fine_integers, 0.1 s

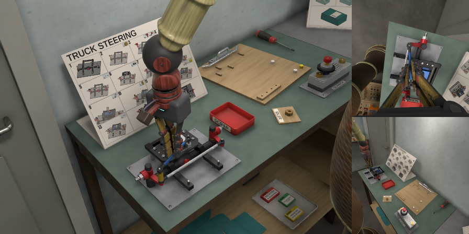R 399 433 990, 4 -4 -100, 93 36 2, 6. Base. Camera -200 773 1621, 68 -40 -61, -55 -83 -7
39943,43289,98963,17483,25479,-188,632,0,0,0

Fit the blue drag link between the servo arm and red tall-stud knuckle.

39970,43184,98404,17571,25658,27,0,15,4,1
